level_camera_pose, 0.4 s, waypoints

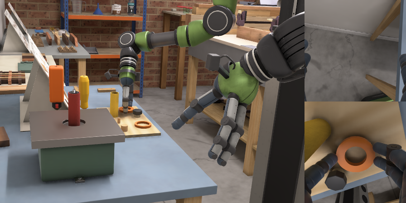R -75 430 1384, 0 100 1, 2 -1 100, 51, tips 0 -35 145, 12 33 147, -12 34 147. L 92 246 633, -56 79 -23, -38 0 92, 126, tips 0 75 145, 12 -74 147, -12 -74 147. Base. Camera 466, 1 28 96, 100 -5 0
R481608596500600501502499600051t500500500i500500500m500500500 L523561408444579477462500592126t500500500i500500500m500500500 B500500500

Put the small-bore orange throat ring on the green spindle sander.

R481596596500600501502499600037t500505499i500496499m500496499 L523561408443579477462500592126
